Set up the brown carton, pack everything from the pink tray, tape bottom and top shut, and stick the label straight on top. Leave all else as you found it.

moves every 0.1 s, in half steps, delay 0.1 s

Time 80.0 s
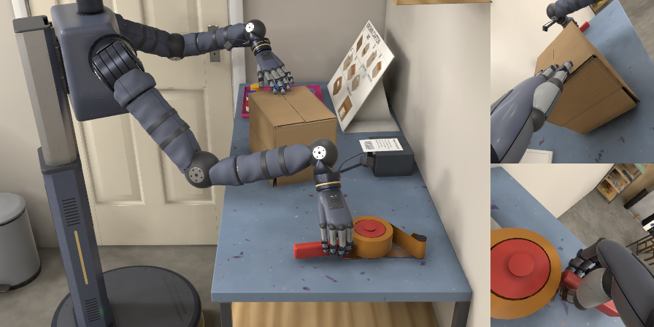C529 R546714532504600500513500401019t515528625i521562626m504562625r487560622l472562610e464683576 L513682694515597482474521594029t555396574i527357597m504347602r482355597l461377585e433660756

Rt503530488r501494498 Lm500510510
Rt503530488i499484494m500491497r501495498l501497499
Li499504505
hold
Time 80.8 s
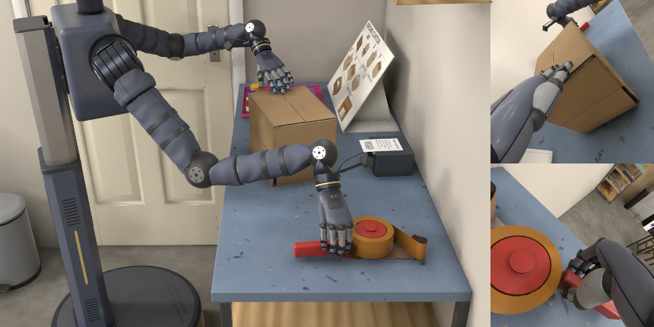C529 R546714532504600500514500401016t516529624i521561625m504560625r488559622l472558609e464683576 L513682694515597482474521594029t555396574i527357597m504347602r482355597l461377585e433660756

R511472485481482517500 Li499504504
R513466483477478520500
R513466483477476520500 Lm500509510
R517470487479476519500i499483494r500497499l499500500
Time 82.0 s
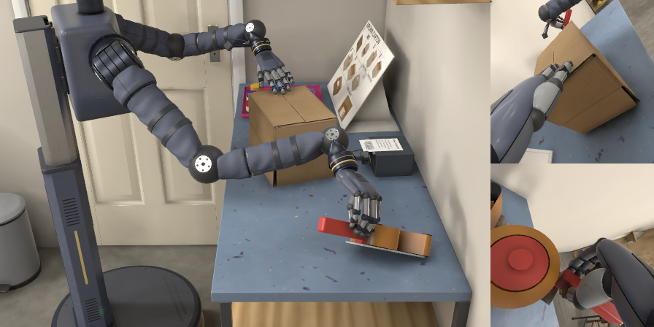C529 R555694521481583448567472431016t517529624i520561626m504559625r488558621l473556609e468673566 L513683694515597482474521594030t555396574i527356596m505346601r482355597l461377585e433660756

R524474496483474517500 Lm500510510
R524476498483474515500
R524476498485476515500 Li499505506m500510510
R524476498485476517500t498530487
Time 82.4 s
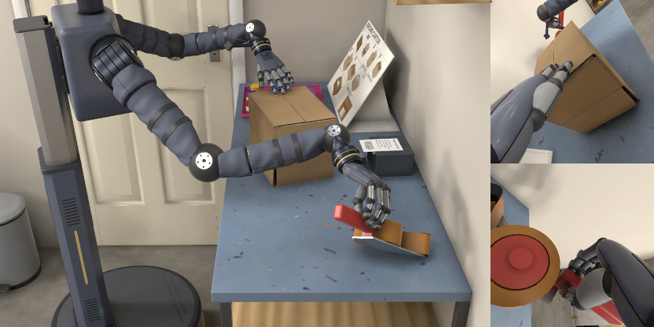C529 R559690520483574436580472447016t517529624i520561626m504559625r488557621l473556609e468671564 L513683694515597482474521594029t555396574i527357597m505346602r482355597l461377585e433660756

R524474498485476515500
R524472502483476513500
R524468506483474513500
R524466506483474513500
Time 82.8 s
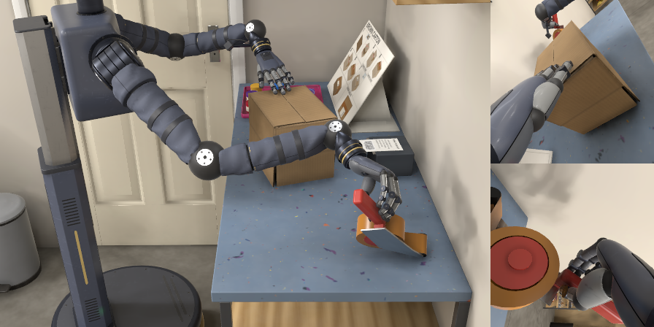C529 R565683520489562423592477468016t517530624i520561626m504560625r488558621l473556609e469668561 L513682694515597482474521594029t555396574i527357597m505347602r482355597l461377585e433660756

R524466506483474511500
R524466506483474511500t497530488i500482493
R521466517483472515500
R510464553481464521500 Li500505505
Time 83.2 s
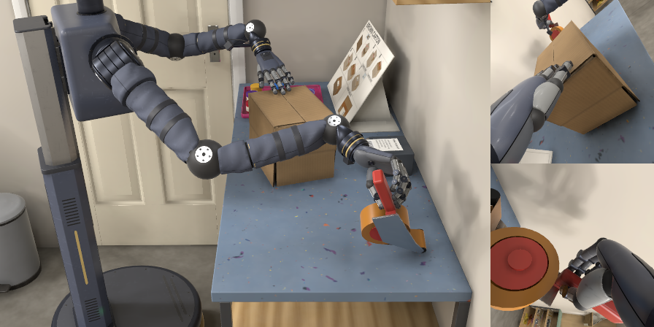C529 R570675521499550414598483490016t517529624i521561626m504560625r488558621l473556609e468665557 L513682694515597482474521594029t555396574i527357597m504347602r482355597l461377585e433660756

R502460586482456525500
R501450602486452527500 Lm499510509
R507434604490452525500
R511426601495452518500
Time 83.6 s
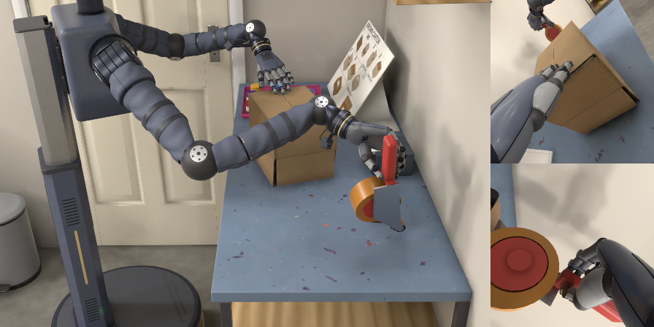C529 R571664541522541411597502525016t517529624i521561626m504560625r488558621l473556609e466663553 L513682694515597482474521594029t555396574i527357597m504347602r482355597l461377585e433660756

R511420597501454512500 Lm500511510
R505416594504452506500
R494416591508450499500t496530488m500494498 Lm500511511
R478422586509448491500
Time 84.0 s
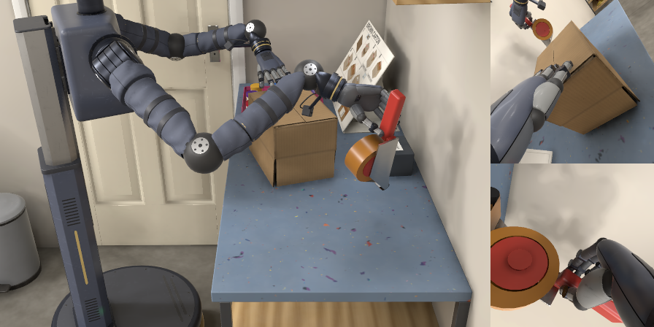C529 R573649560546543422584507553016t517529624i521561626m504560625r488558621l473556609e468658551 L513683694515597482474521594029t555396574i527357597m505347602r482355597l461377585e433660756

R459434579509446485500 Li499504505m499511511
R443454568507446479500
R432474561504446476500e418506448
R426490555500446476500e418550478 Li499504504
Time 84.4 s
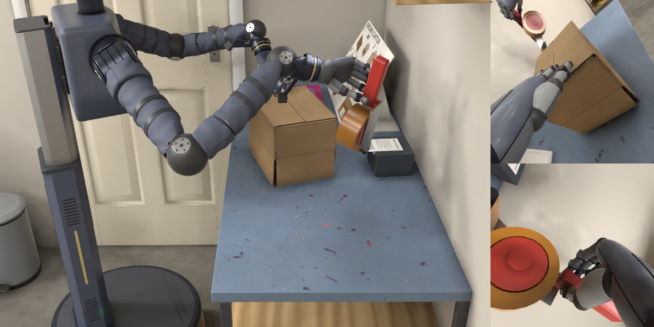C529 R562636578581536453552494585016t516529624i521561626m504560625r487558621l473557609e455655539 L513682694515597482474521594029t555396574i526357597m504347602r482355597l461377585e433660756

R427502549496446474500e415562490 Li500503503
R431508543492448474500e413534482 Li500503503m500511511
R437512541488448477500t496530488l501499499e418500470 Li500504504
R447512542485450479500e440480470
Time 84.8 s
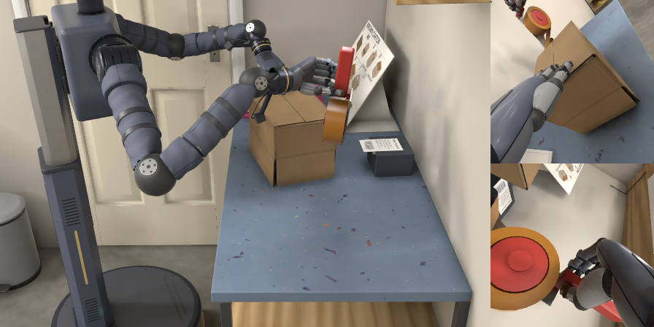C529 R546637590598518488513493599016t516529624i521561626m504560625r487559621l473557609e437663535 L513683694515597482475521594029t555396574i526356597m504347602r482355597l461377585e433660756

R459510541483452481500e465484480 Lm500511511
R471506544481452483500e492500499
R481504541483456487500e513510509
R492500525489472493500 Li501504504m500510511
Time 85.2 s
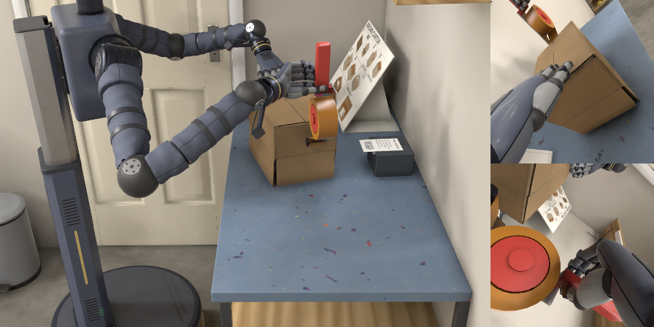C529 R539639599598506517482505598016t516530624i521561626m504560625r487559621l473557609e433661533 L513682694515597482474521594029t555396574i526357597m504347602r482355597l461377585e433660756

hold
R502498500
R502498500500500500500
Li500505505m500512512
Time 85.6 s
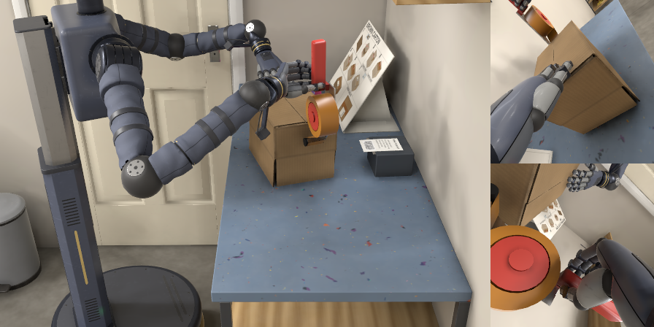C529 R538639602597505525474508596016t516530624i521561626m504560625r487559621l473557608e435663534 L513682694515597482474521594029t555396574i527357597m504346602r482355597l461377585e433660756

Re505528518
Rt495530488l501500500e513554537
R502500500e519564549 Li500504505
R502500500498500500500e522562555
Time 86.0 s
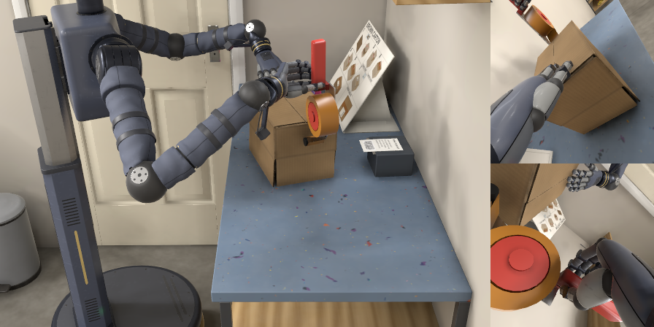C529 R538638602597505525474508596016t516530624i521561626m504560625r487559621l473557609e436668538 L513682694515597482474521594029t555396574i527357597m505347602r482355597l461377585e433660756

Re526558560 Lm500512511
Re529554564
Re526544560 Lm499511510
Li499504504m499510510
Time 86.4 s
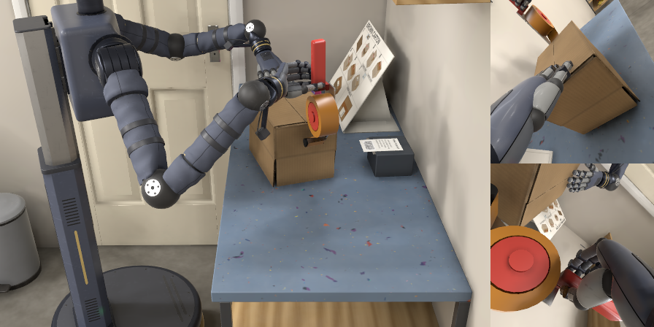C529 R538638601597505525474509596016t516530624i521561626m504560625r487559621l473558609e441681551 L513682694515597482474521594029t555396574i527357597m505347602r482355597l461377585e433660756

R502500502
Lm499510510
Rl499500500
hold
R502500502
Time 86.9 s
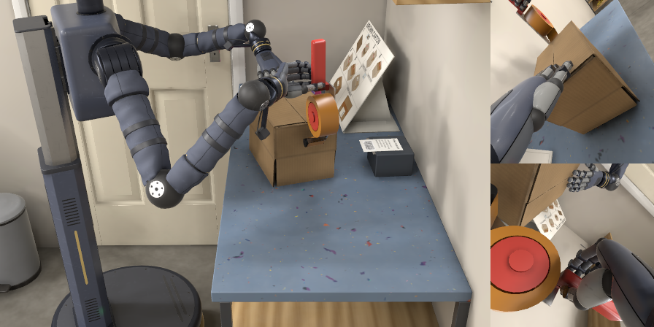C529 R538638602597505525474509596016t516530624i521561626m504560625r487559622l473558609e443684555 L513683694515597482474521594029t555396574i526357597m504347602r482355597l461377585e433660756

R498500502498500504500
R495502510499500508500 Li500504505
R492506531 Lm500511510
R491510543502500502500
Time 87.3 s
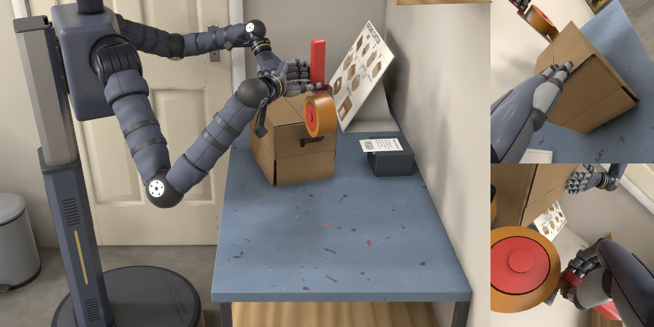C529 R537639604596509525474508596016t515530624i521561626m504560625r487559622l472558609e443683555 L513682694515597482474521594029t555396574i526357597m504347602r482355597l461377585e433660756

R496508530514500499500 Li500503504
R499504512524498500500 Li500504504
R500502502528498500500l501498500 Li500505505m500511511
R500502502528498500500 Li500506506
